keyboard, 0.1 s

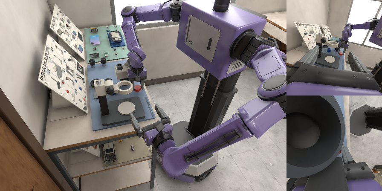R -34 721 806, 0 100 0, 97 1 25, 43. L 5 540 463, -42 0 91, 91 0 42, 94. Base. Camera 1607, 0 70 72, 100 0 0

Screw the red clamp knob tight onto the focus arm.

R> a13 r21 s10 e1 x6
